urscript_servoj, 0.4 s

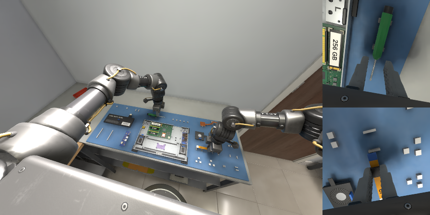R joints 83 28 -113 108 -66 -14 78, 441 -202 47, 0 0 -100, -100 -2 0, 15. L joints 86 8 -120 58 -62 12 55, 621 164 60, -1 0 -100, 100 2 -1, 28. Torso joints 801. Base. Head 14 48. Camera 127 18 695, 65 16 -74, 24 -97 0
servoj([1.4408, 0.4853, -1.9786, 1.8920, -1.1594, -0.2493, 1.3597]) # right
rq_move(221) # right
servoj([1.5037, 0.1464, -2.0891, 1.0168, -1.0827, 0.2163, 0.9567]) # left
rq_move(190) # left
set_torso([0.801])
set_base([0.000, 0.000, 0.0000])
set_head([0.2430, 0.8364])

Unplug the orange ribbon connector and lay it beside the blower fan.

servoj([1.3982, 0.4807, -1.9885, 1.8532, -1.1286, -0.2860, 1.3236]) # right
rq_move(187) # right
servoj([1.5010, 0.1528, -2.0874, 1.0260, -1.0754, 0.2022, 0.9602]) # left
set_base([0.000, 0.000, 0.0002])
set_head([0.2411, 0.8365])
